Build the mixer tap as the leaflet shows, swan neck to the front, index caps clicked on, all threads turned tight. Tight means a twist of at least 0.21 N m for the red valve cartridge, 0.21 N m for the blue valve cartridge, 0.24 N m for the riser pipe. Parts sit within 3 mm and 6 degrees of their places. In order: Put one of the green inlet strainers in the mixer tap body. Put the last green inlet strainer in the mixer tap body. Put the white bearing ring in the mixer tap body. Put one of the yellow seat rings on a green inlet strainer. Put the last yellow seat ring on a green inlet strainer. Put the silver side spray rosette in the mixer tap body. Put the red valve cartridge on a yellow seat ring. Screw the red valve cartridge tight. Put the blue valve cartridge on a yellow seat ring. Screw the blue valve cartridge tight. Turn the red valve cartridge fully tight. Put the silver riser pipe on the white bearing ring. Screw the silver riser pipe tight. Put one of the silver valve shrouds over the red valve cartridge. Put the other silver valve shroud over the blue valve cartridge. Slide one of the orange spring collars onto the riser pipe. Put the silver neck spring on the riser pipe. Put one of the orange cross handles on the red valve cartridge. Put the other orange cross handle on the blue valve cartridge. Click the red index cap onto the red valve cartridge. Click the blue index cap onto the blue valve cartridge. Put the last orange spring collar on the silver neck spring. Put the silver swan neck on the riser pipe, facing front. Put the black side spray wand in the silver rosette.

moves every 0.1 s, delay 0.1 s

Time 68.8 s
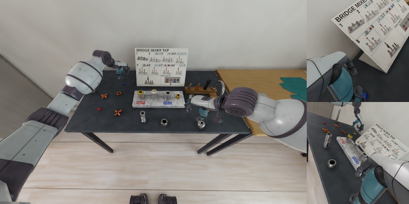C551 R561627331499600502444498583056t522520653i534596654m509596654e671571242 L441638426501600501457501410023t524472633i525412636m509445592e392600299 E501552

L473511536502496501500
L478515528502497501500
L486515518502498501500
L494513509
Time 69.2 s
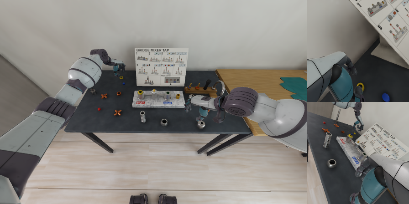C551 R561627331499600501444498583056t522520653i534596654m509596654e671571242 L428644443501600501463501407023t524472633i525412636m509445592e400594308 E501552

L499509503501499501500
hold
hold
L500500500
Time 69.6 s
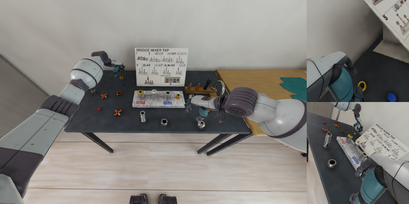C551 R561627331499600502444498583056t522520653i534596654m509596654e671571242 L426648446501600502464502407023t524472633i525412636m509445592e402594309 E501552

hold
L499503500
L499507501
L499513501
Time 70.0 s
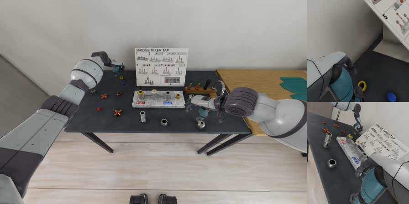C551 R561627331499600502444498583056t522520653i534596654m509596654e671571242 L426649446500600502464502407023t524472633i525412636m509445592e402594309 E501552

L500519501
L500521500
L500517500
L500510500
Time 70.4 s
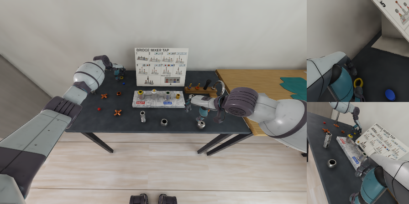C551 R561627331499600501444498583056t522520653i534596654m509596654e671571242 L426656446501600502464502407023t524472633i525412636m509445592e404596309 E501552

hold
hold
L500500500t500498500i500502500
Lt500495500i500505500
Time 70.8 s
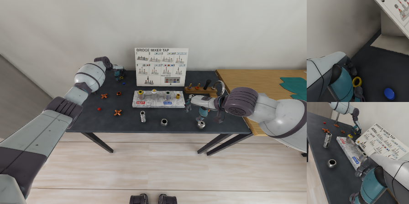C551 R561627331499600502444498583056t522520653i534596654m509596654e671571242 L426658446501600502464502407023t524472633i525412636m509445592e405597309 E501552

Li500505500
Li501505500
Lt500498500i501505500
Li501505500
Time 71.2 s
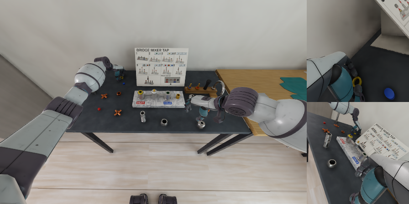C551 R561627331499600501444498583056t522520653i534596654m509596654e671571242 L426658446500600502464502407016t524467633i526418636m509445592e405597309 E501552

Lt500498500i500505500
Lt500501499i500501499
Lt500498499i500503498m500500498
Lt501497498m500501496
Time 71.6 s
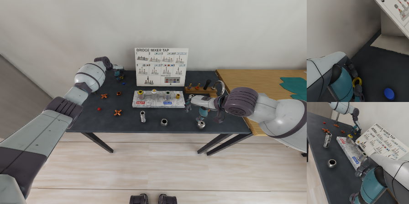C551 R561627331499600502444498583056t522520653i534596654m509596654e671571242 L426658446500600502464502407014t524467634i526420636m509445592e405597309 E501552

hold
Lt500496499i501505498m500500496
Li501506498m500500496
Lt499497499m500500496
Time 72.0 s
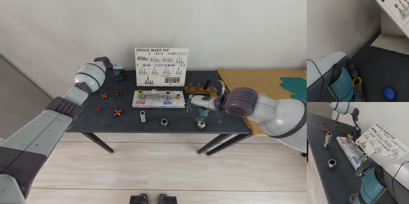C551 R561627331499600502444498583056t522520653i534596654m509596654e671571242 L426658446500600502464502407014t525466633i526419636m509446588e405597309 E501552

hold
L500500500m500500496
L500496500
L500490500m500500496
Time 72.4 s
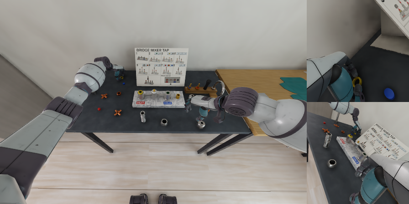C551 R561627331499600501444498583056t522520653i534596654m509596654e671571242 L426658446500600502464502407013t524466634i526420636m509446583e405597309 E501552

L500479500
L500471498m500499498
L506462492
L513459484e480496491
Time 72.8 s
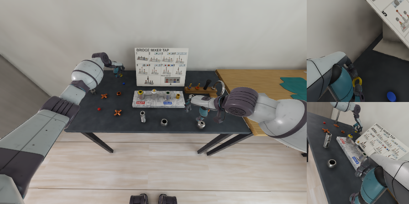C551 R561627331499600502444498583056t522520653i534596654m509596654e671571242 L426648445500600502464502407014t524466634i526420636m509445580e403595309 E501552

L522466474m500499499e477503485
L530478464e479510480
L535489458
L536490458
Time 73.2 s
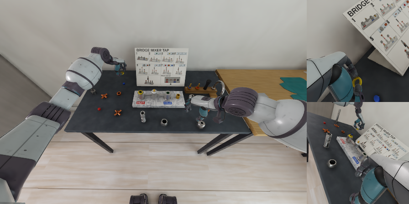C551 R561627331499600501444498583056t522520653i534596654m509596654e671571242 L437636433500600503465503407014t524466634i526420636m509444579e394597302 E501552

L537494457
L537493458
L537492458
L538492458
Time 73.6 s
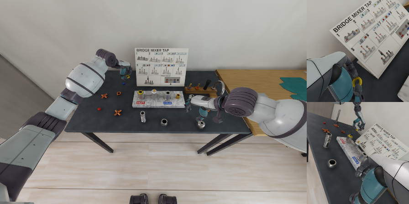C551 R561627331499600501444498583056t522520653i534596654m509596654e671571242 L452632416500600503465503407014t524466634i526420636m509444579e389603294 E501552

L539492460
L541492462
L543492464
L545491467e512507504
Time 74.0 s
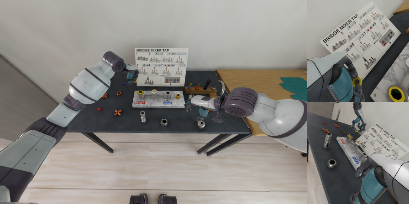C551 R561627331499600501444498583056t522520653i534596654m509596654e671571242 L467629401500600503465503407014t524466634i526420636m509444579e389608290 E501552

L547490470e516506508
L548490472
L550489477
L552489481
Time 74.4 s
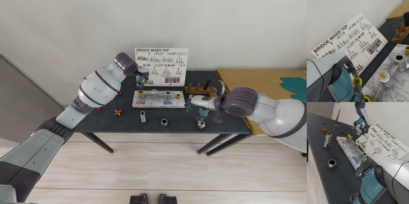C551 R561627331499600501444498583056t522520653i534596654m509596654e671571242 L489624387501600503464503407014t524466634i526420636m509444579e395611292 E501552

L554488486
L554489489
L554489491e541498521
L553493492e540498518
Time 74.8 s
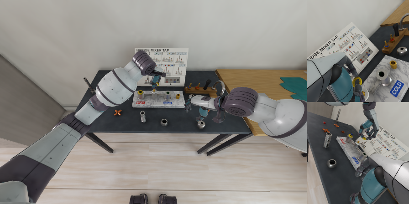C551 R561627331499600501444498583056t522520653i534596654m509596654e671571242 L512619382501600502464502407014t524466634i526420636m509444579e411613300 E501552

L546510493e534504508
L535527494
L519536497
L506534499
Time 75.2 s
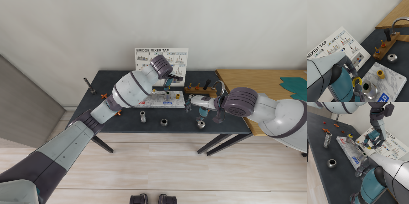C551 R561627331499600501444498583056t522520653i534596654m509596654e671571242 L529625379500600502464502407014t524466634i526420636m509444579e425615304 E501552

L500526500
L499516500
L500507500
L500503500
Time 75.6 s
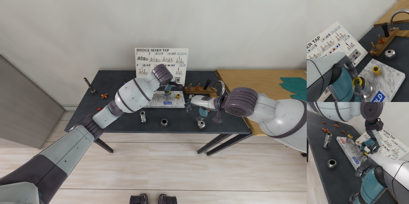C551 R561627331499600502444498583056t522520653i534596654m509596654e671571242 L530634379500600502464502407014t524466634i526420636m509444579e426619300 E501552

hold
hold
L500502500
L500504500
L500505500
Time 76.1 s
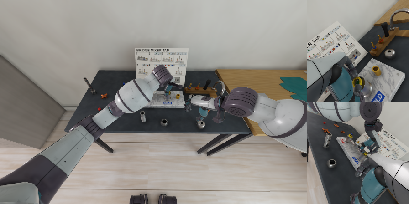C551 R561627331499600502444498583056t522520653i534596654m509596654e671571242 L530635379501600502464502407014t524466634i526420636m509444579e426620300 E501552

L500504500
hold
hold
Lt499498499i501504499
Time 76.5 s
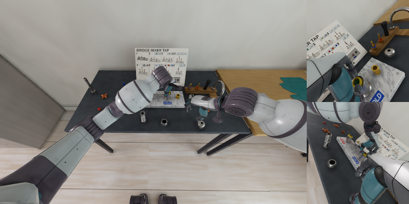C551 R561627331499600502444498583056t522520653i534596654m509596654e671571242 L530636379501600502464502407014t524466634i526420636m509444579e426620299 E501552

Lt500499500i500502500
Lt500501500i500499500
hold
Lt500502500i500498500
hold
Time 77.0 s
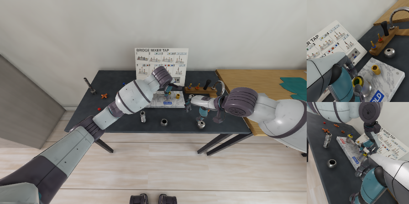C551 R561627331499600501444498583056t522520653i534596654m509596654e671571242 L530637379501600502464502407016t524467634i526419636m509444579e426620299 E501552

Lt500503500i499496500m500501502
Li499496499m500501507
Lt500501500m500502509
Lm500501509
Lm500500507
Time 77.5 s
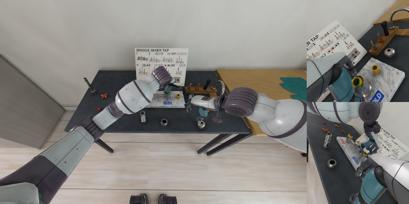C551 R561627331499600502444498583056t522520653i534596654m509596654e671571242 L530637379501600502464502407020t524470634i525414635m509446585e426620299 E501552

Lm500499505
hold
hold
hold
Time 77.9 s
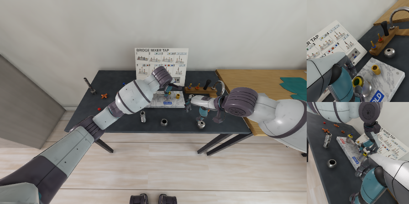C551 R561627331499600502444498583056t522520653i534596654m509596654e671571242 L530637379501600502464502407020t524470634i525414635m509445592e426620299 E501552

R496501500500499500500 L500496500
R492502500500498500500 L499490500
R484504500500496500500 L497480501
R476506500500494500500 L491474502t500502500i500498500e494488510
R467508501500492500500 L474477503i500497500
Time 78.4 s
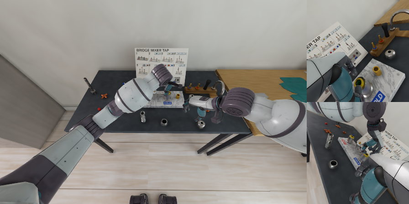C551 R558628331499600501442498581056t522520653i534596654m509596654e669574245 L529632380501600502464502407020t524470634i525414635m509445592e425619300 E501552

R460510501500490500500 L457485505t500502500
R454511500500488500500 L447491507
R452511500500487500500 L444493507499500500500
R453511500500488500500e472529531 L445494507e458490487
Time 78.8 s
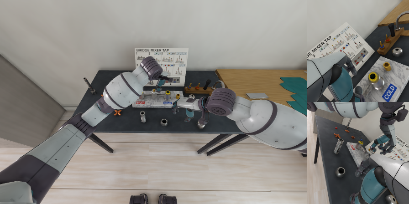C551 R542632331499600501431498572056t522520653i534596654m509596654e661588255 L514625381501600502464503407023t524472634i525411635m509445592e414615299 E501552

R458512500500489500500e473524528 L446494507e459489487
R467514500500492501500e478519519 L445494507e460489485
R478517500500494501500 L445495506
R489514500 L445493506
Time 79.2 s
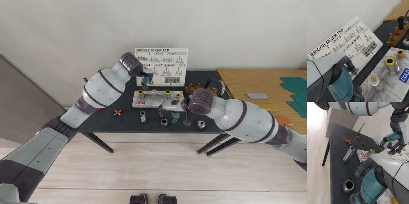C551 R524637330499600501420498560056t522520653i534596654m509596654e649599266 L491622384500600502464502407023t524472634i525411635m509445592e397611293 E501552

R496510499 L446493506
R500505500 L446494507
L446494507499500500500
L445494507
